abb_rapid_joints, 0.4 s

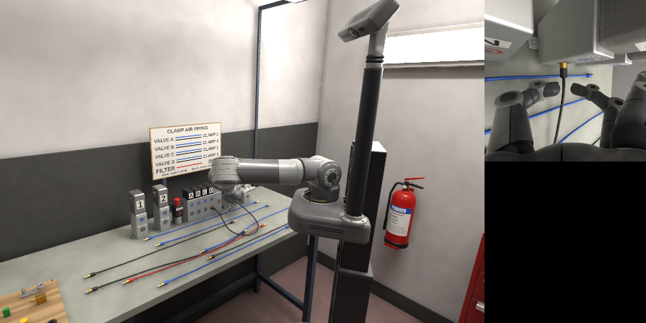R joints -38 83 -66 114 -108 -26 -111, 519 -324 59, 1 -72 -69, -45 -62 64, 17, tips 0 -21 158, 30 125 157, 0 19 160, -30 123 158. Torso joints 881. Base. Camera 47 1106 720, 29 -92 -27, -95 -30 2
MoveAbsJ [-38.3,83.0,-66.0,114.1,-107.7,-25.6,-110.6], vmax, fine, tool0;
g_MoveTo 17.0;
Set_thumb [0.0,-21.0,157.8];
Set_index [30.3,124.9,156.9];
Set_middle [0.0,19.3,160.0];
Set_ring [-30.3,123.1,158.2];
Set_torso [880.5];
Set_base [0.0,0.0,0.0];

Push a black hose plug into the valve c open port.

MoveAbsJ [-45.9,80.7,-72.0,119.0,-110.7,-35.6,-98.8], vmax, fine, tool0;
g_MoveTo 17.3;
Set_thumb [0.0,-20.9,157.8];
Set_index [30.3,124.9,157.2];
Set_middle [0.0,19.8,160.2];
Set_ring [-30.3,124.6,156.6];
